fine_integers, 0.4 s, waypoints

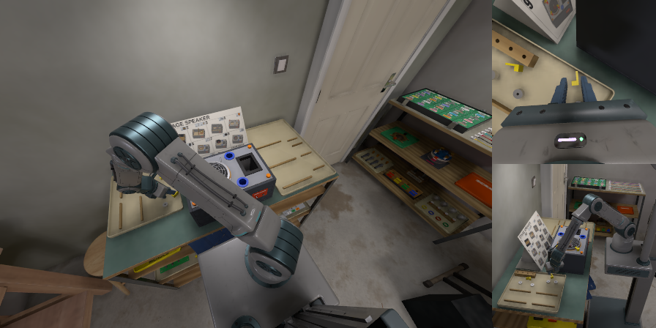R 516 278 908, 25 -35 -90, -82 -58 0, 26. Base. Camera -7 118 1599, 58 -27 -77, -42 -91 0
51576,27793,90840,25589,-13219,5744,2620,0,0,0

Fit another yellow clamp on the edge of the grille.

51395,27832,87856,25619,-13151,5751,2621,0,0,-2
